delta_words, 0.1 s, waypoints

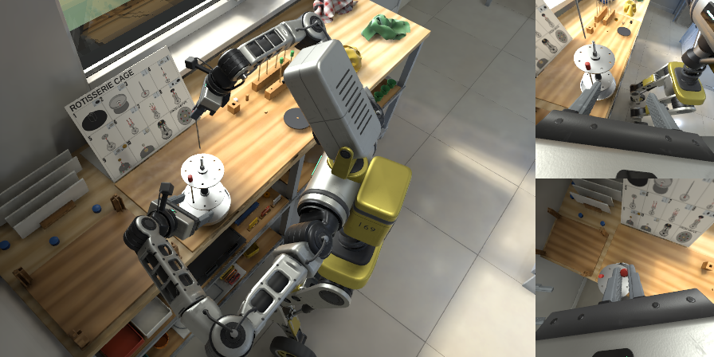R -137 880 842, -49 87 5, 10 -1 100, 12. L -122 964 591, 43 57 69, 85 0 -53, 80. Base. Camera 1276, 5 81 58, 100 -7 0

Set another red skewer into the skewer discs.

R left 24 down 6 near 26 ccw 4 close 12 L right 0 tipaway 0 B500500500
